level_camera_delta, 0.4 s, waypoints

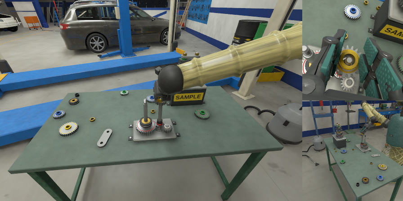R 45 339 535, -7 67 74, 100 0 10, 32. Base. Head -11 35. Camera 584, 0 58 82, 100 0 0

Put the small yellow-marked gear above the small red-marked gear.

R501570499500500500490 B500500500
